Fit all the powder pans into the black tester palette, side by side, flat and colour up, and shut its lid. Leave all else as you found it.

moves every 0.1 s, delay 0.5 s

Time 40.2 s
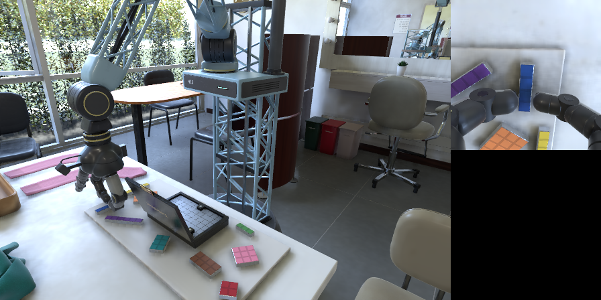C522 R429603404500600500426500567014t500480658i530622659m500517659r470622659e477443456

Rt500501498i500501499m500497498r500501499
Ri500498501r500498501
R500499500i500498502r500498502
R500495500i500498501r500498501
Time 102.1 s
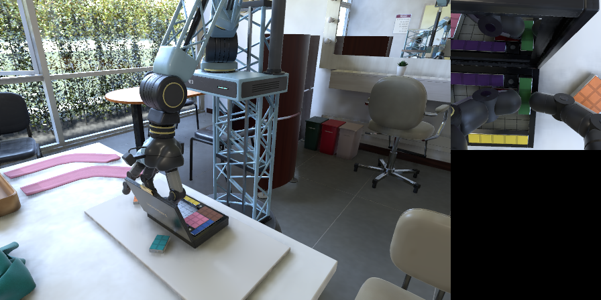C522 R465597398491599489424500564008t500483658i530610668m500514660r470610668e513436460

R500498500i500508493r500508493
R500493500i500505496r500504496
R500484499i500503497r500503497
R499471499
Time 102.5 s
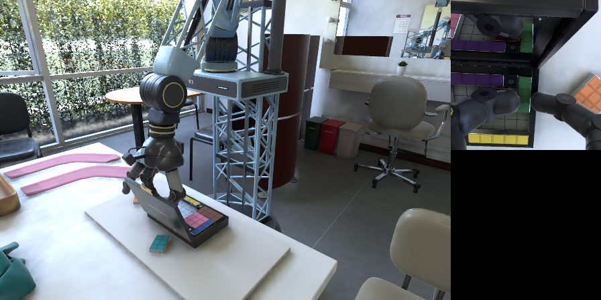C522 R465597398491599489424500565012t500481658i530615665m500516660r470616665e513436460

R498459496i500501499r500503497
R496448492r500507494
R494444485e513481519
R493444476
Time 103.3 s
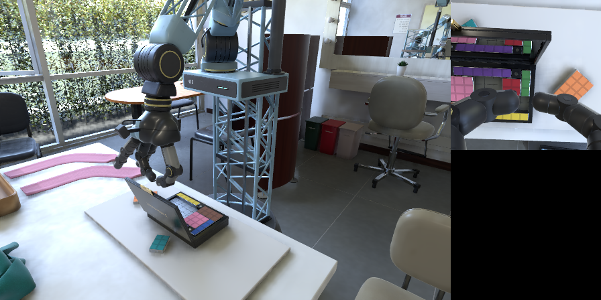C522 R463575395491599489424500565013t500481658i530625656m500517660r470622660e518426469

R500519445501496499500t500490500m500510500
R506538456502492498500t500490500m500510500
R509546470506490496500
R509542484513491492500
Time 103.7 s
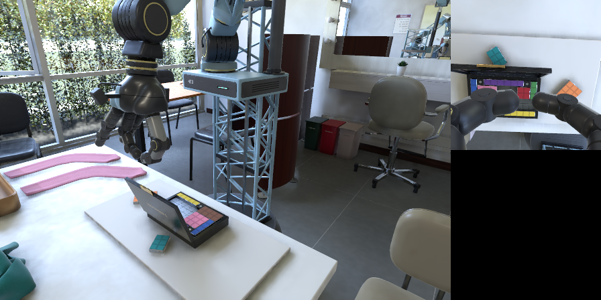C522 R460558378491599489424500565014t500480658i530625657m500517660r470625657e518427468

R508536492519493489500
R505531497521495488500e456557472
R506527500519496489500e452552478
R504521502517497490500e455550483
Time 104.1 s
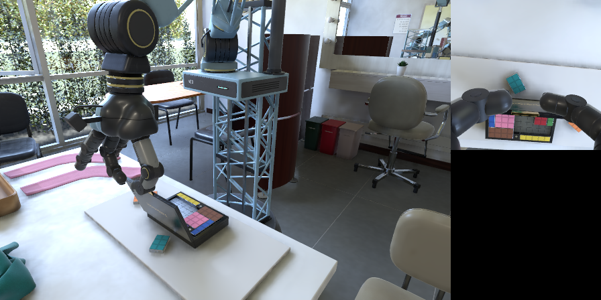C522 R462570361494600494418499558034t500471658i530625657m500528660r470625657e513445454

R504520504516497491500e460555485
R504520503516497491500e462564487
R503520505514498492500e466562490
R503518506512498493500e472559493
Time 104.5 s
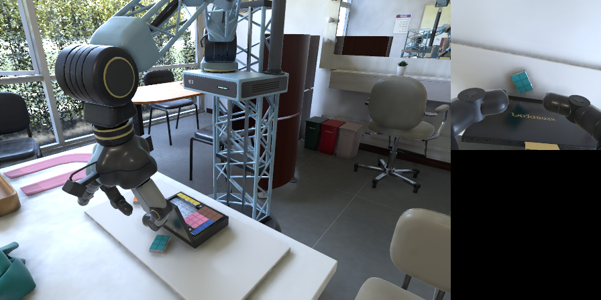C522 R465582359507598521414495550037t500469658i530625657m500529660r470625657e499467443

R504518507511499494500e476561497
R504518508510499495500e480557500
R503518509507500496500
R503511507
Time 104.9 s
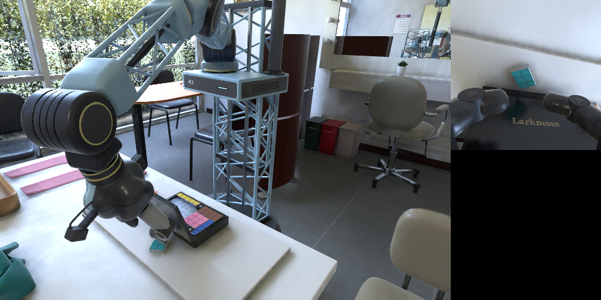C522 R467590361515590542411494545037t500469658i530625657m500529660r470625657e485489437

R502504504501500499500
hold
hold
hold
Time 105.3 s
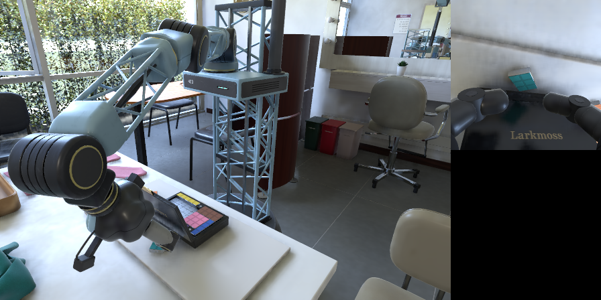C522 R469597364520582553410494543037t500469658i530625657m500529660r470625657e477509437

R502506504
R503511507
R504512508
R503509507t500502500m500498500
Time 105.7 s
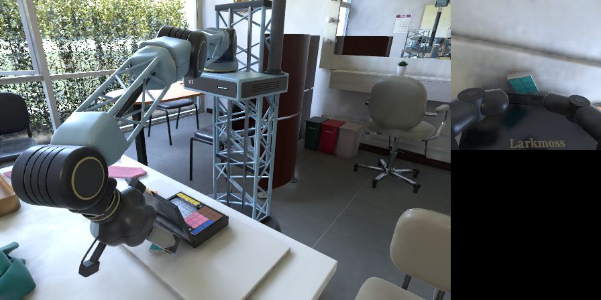C522 R469598365520582554410494543037t500469658i530625657m500529660r470625657e477510437

R502506505
R501504503t500504500
Rt500505500m500496500
Rm500495500
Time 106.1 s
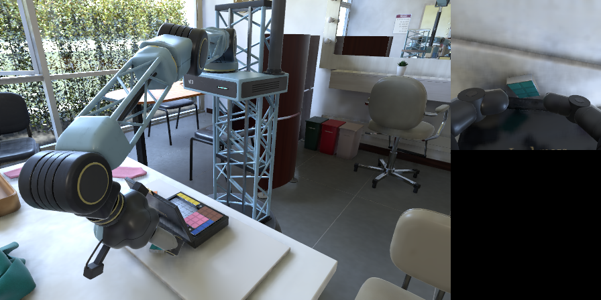C522 R470601367521582554410494543037t500469658i530625657m500529660r470625657e478507437

Rt500503500m500495500
Rt500503500m500495500
Rt500498499m500498499
R500499500t500500499i500495504m500497498r500497502
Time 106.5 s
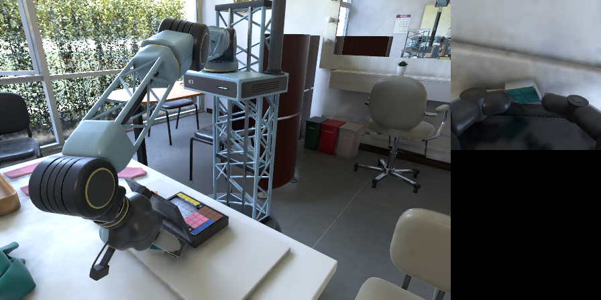C522 R471603368521582554410494543031t500472658i530625657m500527660r470625657e479505437

R499496498i500493506r500495504
R497490495t500502500i500493506m500497499r500495505
R490479492500502500500i500493506r500492506
R482468492500505500500i500493505m500498500r500492506
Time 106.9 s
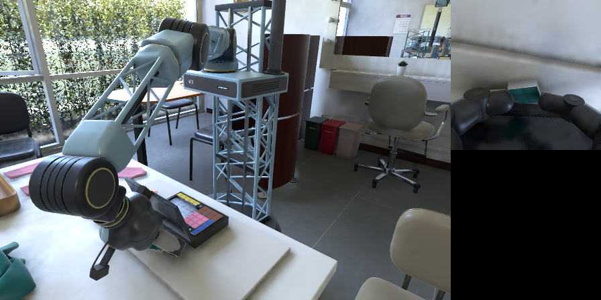C522 R471603368521582554410494543026t500474658i530625657m500524661r470625657e479505437

R474457495500510499500t500502500i500507494m500499501r500506495
R481467499500508499500t500505500m500496501
hold
Rt500505500m500495500
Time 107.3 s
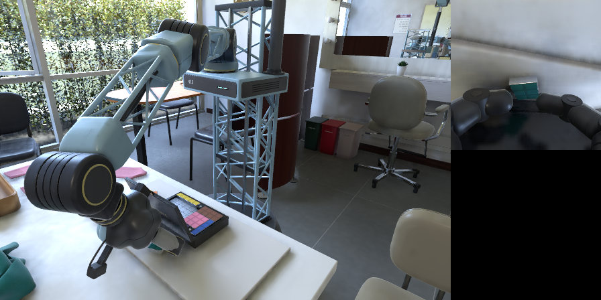C522 R469599366521582553410494544022t500474658i530618663m500520659r470618662e478506437

Rt500504500m500495500
Rt500504500m500495500
Rt500504500m500495500
R500500500t500504500m500495500
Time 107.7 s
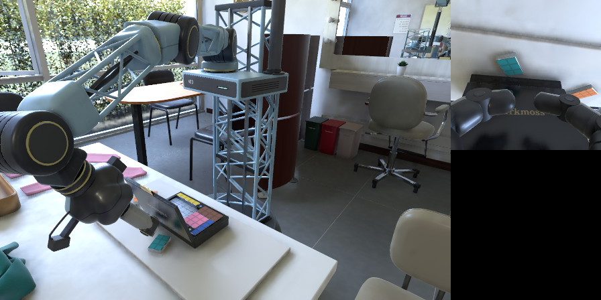C522 R462587365526582551415495552016t500478658i530623658m500517660r470623658e472501438

Rt500504500m500495500
R500501500t500499499m500506500
R502505500t500494499m500511500
R505510501500499499500t500490500m500514500
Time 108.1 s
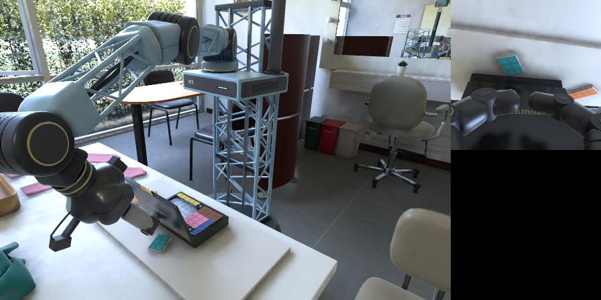C522 R463587365526582551415495552006t500482658i530624657m500512660r470624657e472501438

R508514501499496499500t500488500m500513500
R509515502499494499500m500509500
R510515501499492499500t500494500
R509514501500492500500
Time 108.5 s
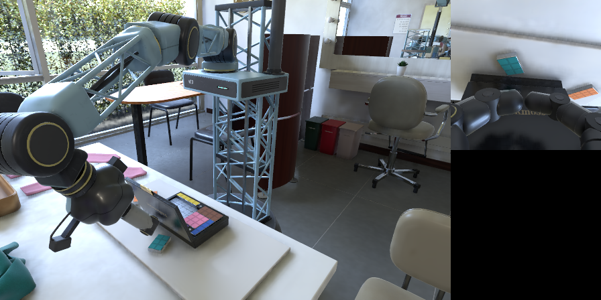C522 R463588365526582551415495552007t500483658i530624657m500514660r470624657e472502438

R508512501500492500500
R507509500500494500500
R505505498499496500500
R503503498
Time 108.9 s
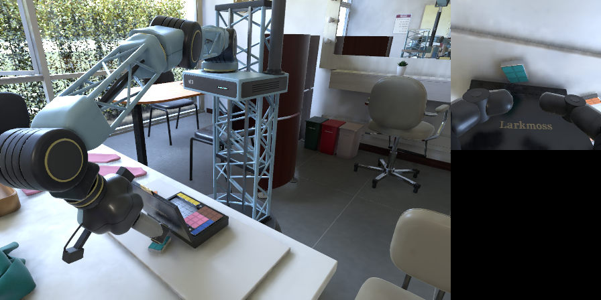C522 R466594366524582552411497546030t500472657i530624657m500526660r470624657e475505437

hold
hold
hold
R501505503
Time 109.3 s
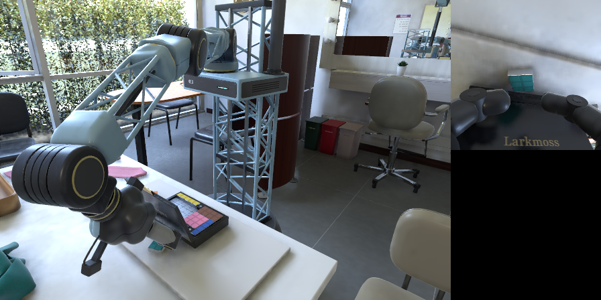C522 R469598365519582554407497538033t500471658i530624657m500527660r470624657e478509437

R502509506
R503511508501499500500
R502508507t500502500m500499500
R502507505500500500500
Rt500503500m500498500
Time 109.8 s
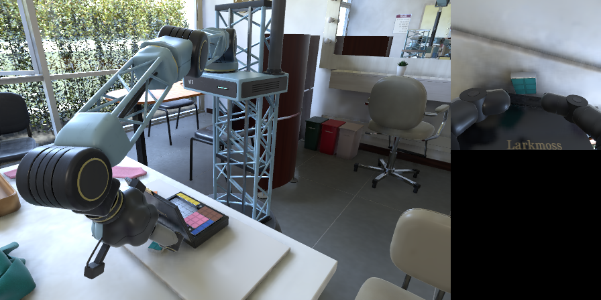C522 R469599365519582554407497537033t500471658i530624657m500527660r470624657e478509437

R500501501t500505500m500495500
R500501500
Rm500495500
Rt500499500m500499500
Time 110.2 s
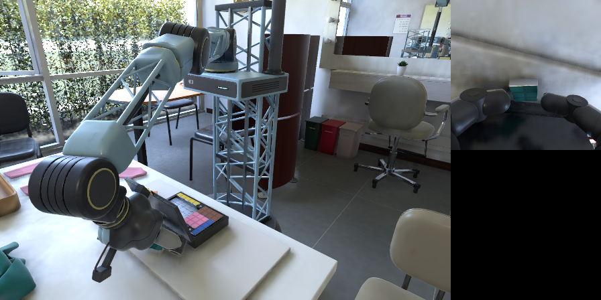C522 R470603368518582555407496537031t500472658i530624657m500526660r470624657e479506437

Rt500499499i500498502m500497498r500498501
R500499500t500500499i500493505r500495504
R499496498t500501499i500493506m500497499r500493506
R498493496i500492506r500494505
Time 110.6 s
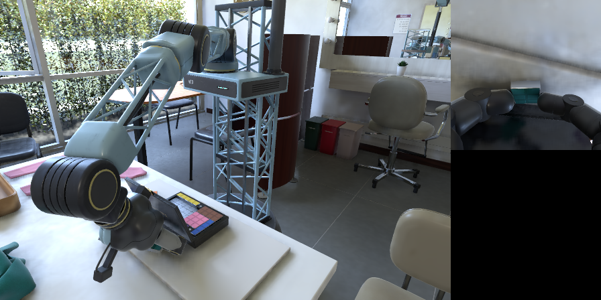C522 R470603368519582555407496537024t500475658i530624657m500523660r470624657e479506437

R497488493i500494505r500493506
R496485491i500494504r500494504
R497489493t500502499i500496503
R498496497i500497502r500498501
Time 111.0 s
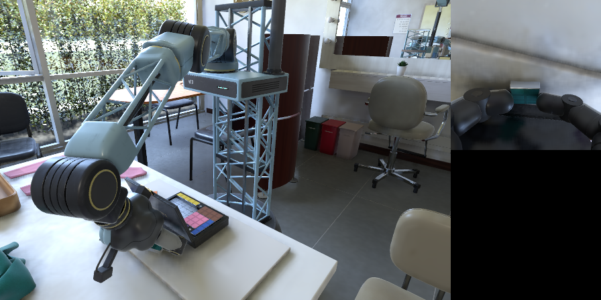C522 R470603368519582555407496537023t500474658i530619662m500521659r470620661e479506437

Rm500497499r500498501
hold
hold
R493486498500502500500
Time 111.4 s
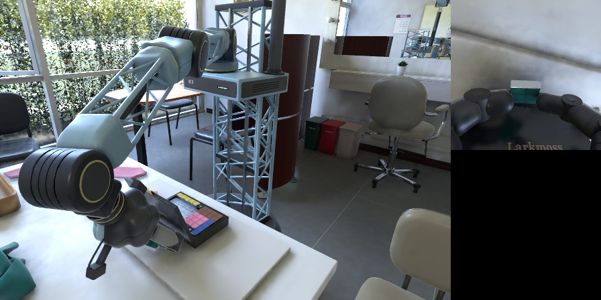C522 R469598365518582554407496537023t500474658i530612667m500521660r470612667e478511437

R485471496500504500500
R477462500500508500500
R474465506500510499500
R471464511500514499500
R467462515500518500500e481441511
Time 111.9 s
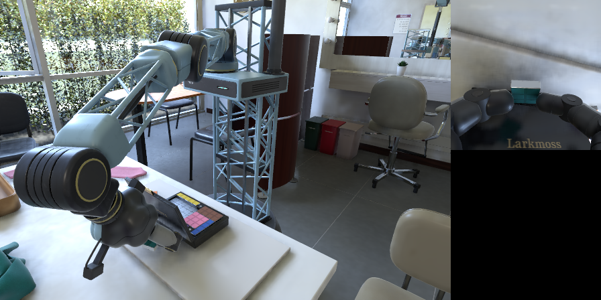C522 R469598365519582555407496537023t500475657i530611668m500521660r470610668e477512437

R463458519500523500500
R463459521500528500500
R465461522500532500500
R474466522500535500500
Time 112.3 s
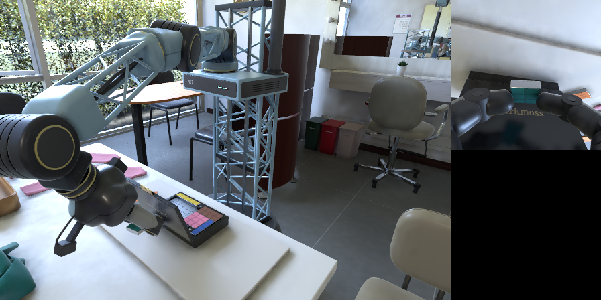C522 R460584365525582552412497548023t500475657i530611668m500521660r470610668e470498439

R483470521500537500500
R494477520500537500500
R503484520500536500500
R513489519500535500500
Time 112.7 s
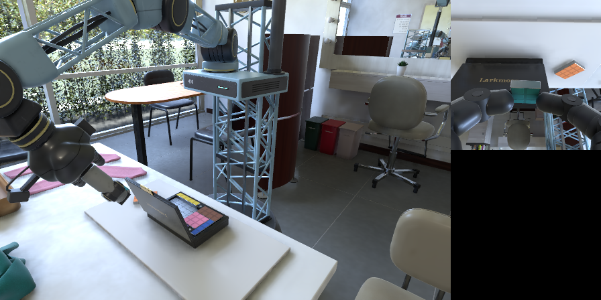C522 R446568372541582540433497575023t500475657i530611668m500521660r470610668e460472446

R520495520499533500500
R527501521499530500500
R533507522499529500500e525458527
R540515524500528500500
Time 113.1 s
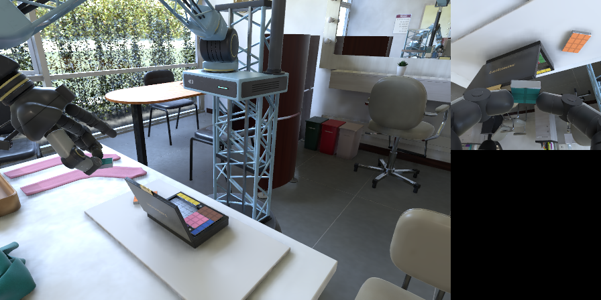C522 R441558380556582514479497598023t500475657i530611668m500521660r470610668e457447459

R545524527500526501500
R545535528500522501500
R539543525500518501500
R530550520500513500500
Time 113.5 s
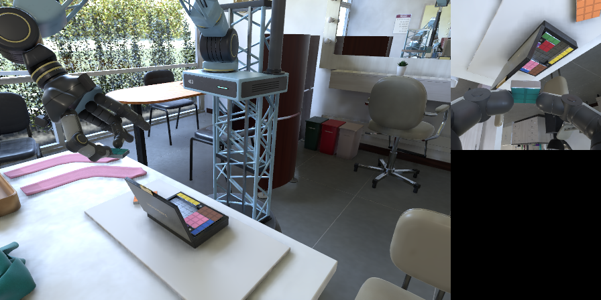C522 R450557387557581487524499597023t500475657i530611668m500521660r470610668e465427471

R522552515500508500500e493520482
R513549510500504500500e491525478
R508541505500502500500
R503529502
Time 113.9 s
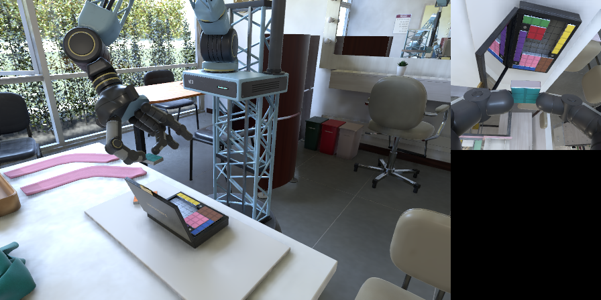C522 R466568397549581467556500583023t500475657i530611668m500521660r470610668e471419477

R501518501
R501508500
hold
hold
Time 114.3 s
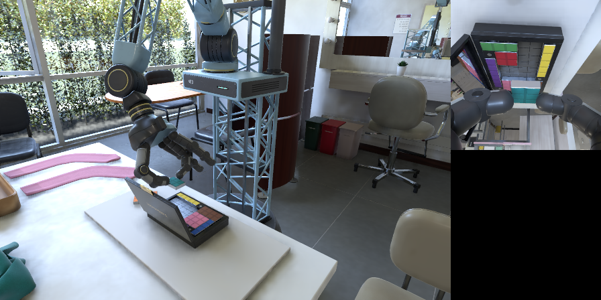C522 R474588402545581462565500576023t500475657i530611668m500521660r470610668e467428469

hold
R499500501
R497501501
R497501501500499500500
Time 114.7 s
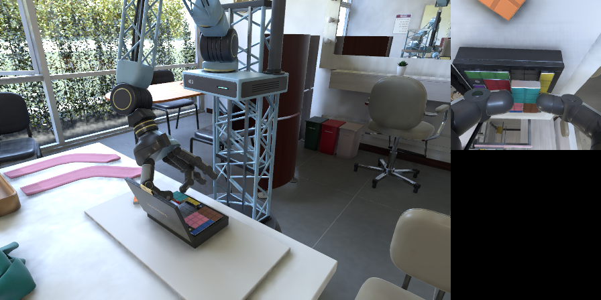C522 R475595403545581462565499576023t500475657i530611668m500521660r470610668e466432467

hold
R500501501
R500503501
R500505501
R500506500
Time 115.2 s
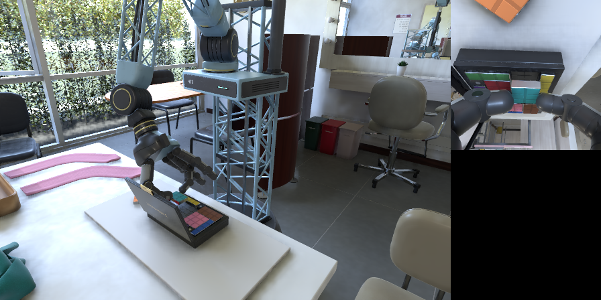C522 R474595403545581462565500576023t500475657i530611668m500521660r470610668e465432467

R499504500
hold
R498500501
hold
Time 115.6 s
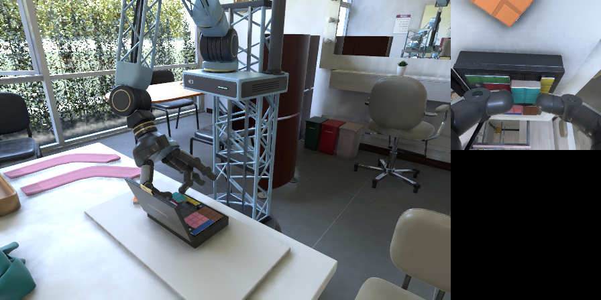C522 R474596403545581463564499577023t500475657i530611668m500521660r470610668e465433466

hold
hold
hold
hold
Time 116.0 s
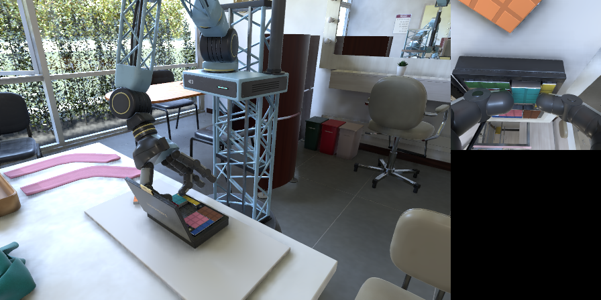C522 R474597403545581463564500577023t500475657i530611668m500521660r470610668e464434465

R501500500
hold
hold
hold
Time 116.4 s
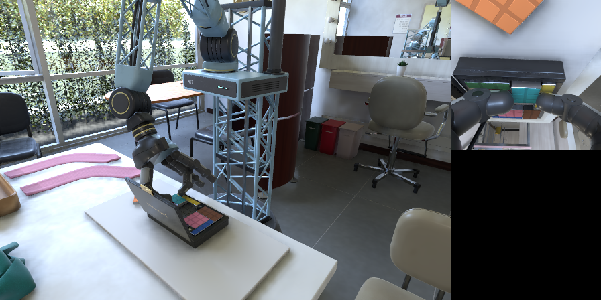C522 R474597403545581463564500577023t500475657i530611668m500521660r470610668e464434466

Rt500501500m500498499
Rm500499500
Rt500499500m500501500
hold
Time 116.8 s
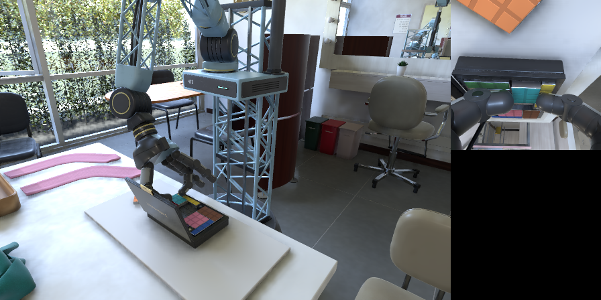C522 R474597403545581463564500577023t500475657i530611668m500521660r470610668e464434466

Rt500498500m500502500
Rt500498500
Rt500498500
R500495500t500498500
R499491502501499501500
R494490508503493505500t500500501i500504497m500501500r500505497
R489493516506485509500t500500501i500509493m500503500r500509494
R483496520509478514500t500496501i500511492m500506500r500511492e534492497
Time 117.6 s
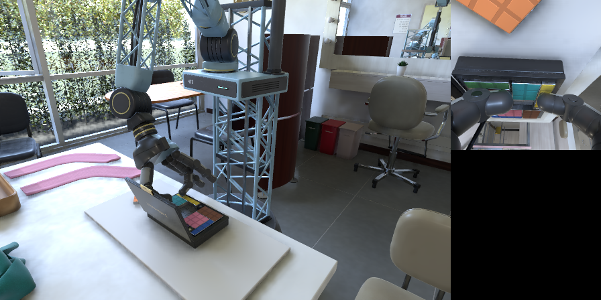C522 R474597403545581463564500577026t500473657i530611668m500523660r470610668e464434466

R479498522510474518500t500493501i500509493m500509500r500509493e543495494
R477500521509472521500t500492501i500505495m500508500r500506495e547498492
R475502518508471522500t500494500i500502498e545500492
R473505514505470522500i500504496r500501499e541503491
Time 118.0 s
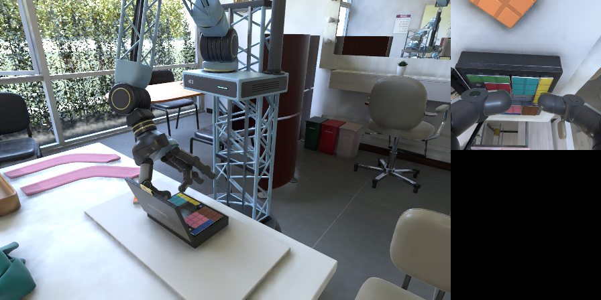C522 R472594406544584467560500580028t500472657i530613666m500524660r470613666e468430467

R474507508503471521500i500505496r500501499e536506492
R476507503501475518500e527507492
R479506498500480514500i500504496r500502498e518507494
R484505496500486508500i500501499
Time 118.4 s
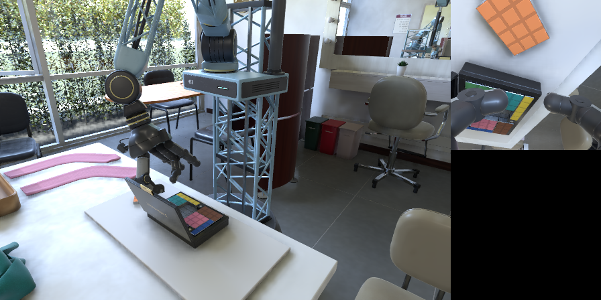C522 R464594414529595490528501596043t500466658i530621661m500532660r470624658e484429465

R489505496500491504500
R494503498500496502500
Rr500503497
hold
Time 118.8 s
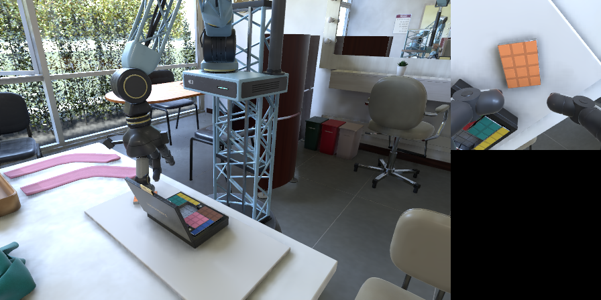C522 R453596417506600500490501600046t500464658i530624658m500534660r470623659e493431463

hold
R500501500
R501506500
R501511499500499500500
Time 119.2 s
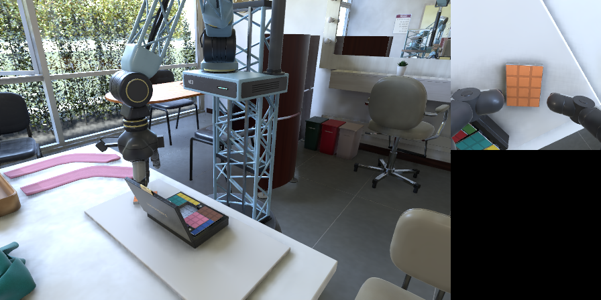C522 R449598416501600500479500598046t500464658i530625657m500534660r470623659e493432461

R501513499
R501511499t500501500m500499500r500502498
R500508500t500500501m500498499
R499505500t500501500i500496503m500496498r500499500
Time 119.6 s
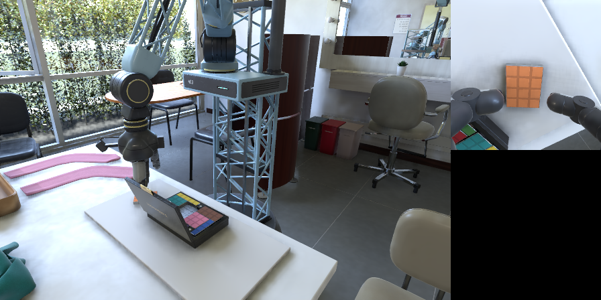C522 R449599416500600500480500598046t500464658i530625657m500534660r470622659e493433461

Rt500502500i500500499m500497500r500503497
R500500501t500503500i500501499m500496501
Rm500496501
Rt500504499m500501500
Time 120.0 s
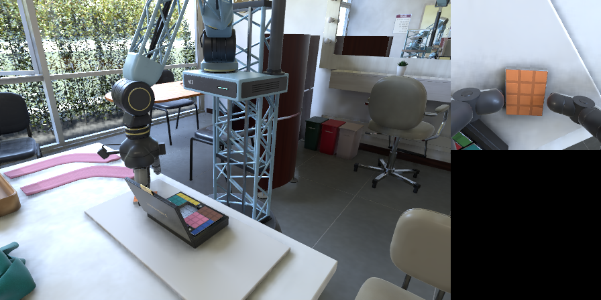C522 R450603415500600500479500598045t500464658i530625657m500533660r470622660e492436459

Rt500503499i500499501m500498499r500504497
R500500500i500494505m500497499r500501499
R500495500i500493506m500496499r500498501
R500489499500499500500i500492506r500496503
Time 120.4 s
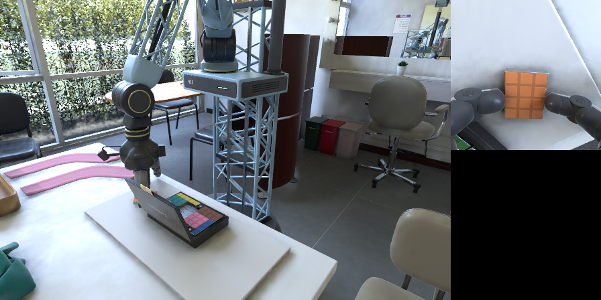C522 R450604415500600500479500598040t500466658i530625657m500529660r470621661e492436459

R504481496500494500500t500502499i500492506r500493505
R509476492500488500500i500493505r500492506
R519475484500480500500
R526479478500475500500
R533487473500474500500
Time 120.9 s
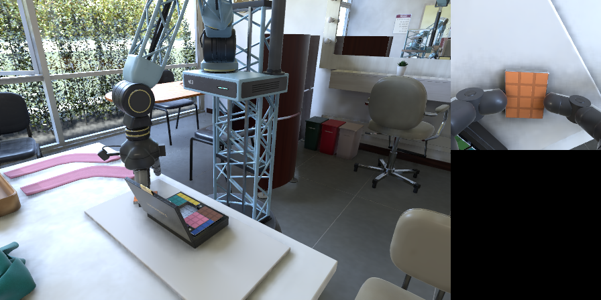C522 R450602415500600500479500598038t500467658i530619661m500529660r470620661e492435460

R537494471500476500500
R539501471500479500500
R538504472500482500500
R533507476500486500500
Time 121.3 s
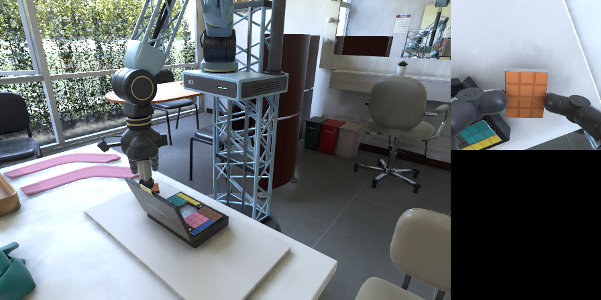C522 R455593411500600500459500591038t500467658i530612667m500529660r470612667e497430463

R527508481500490499500
R519508487
R512506491499498500500
hold
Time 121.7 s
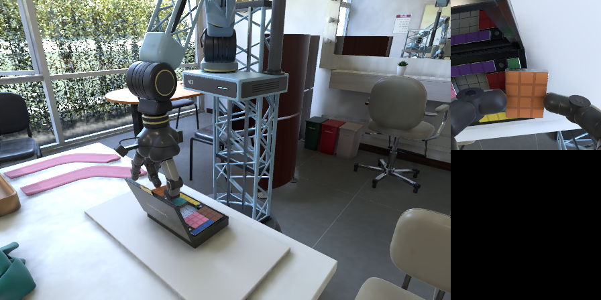C522 R470592400500600500432500574038t500467658i530612667m500529660r470612667e504432462

hold
hold
R499499501500500499500
R500500500
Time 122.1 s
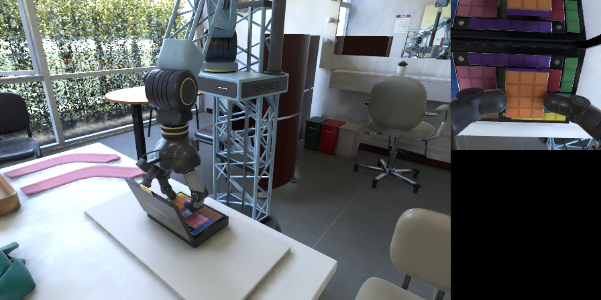C522 R480595392500600501424500565038t500467658i530612667m500529660r470612667e508436459

R500500500
R501500500500500501500
R502499500501500502500
R502501500
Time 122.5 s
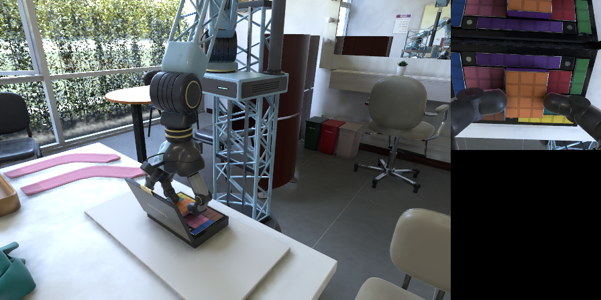C522 R480595392500600500424500565038t500467658i530612667m500529660r470612667e508436459

R501503500501500501500
R500505500
R500505500
R500504500
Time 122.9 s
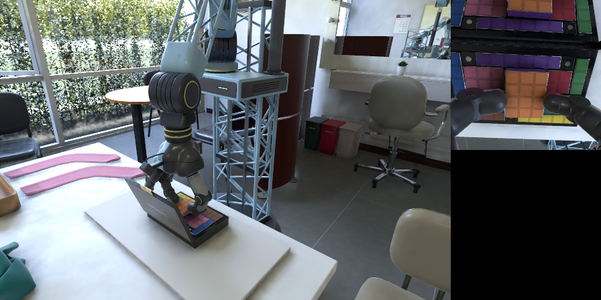C522 R481595392499600500424500564038t500467658i530612667m500529660r470612667e509437459

hold
hold
hold
Rt500501500m500498499
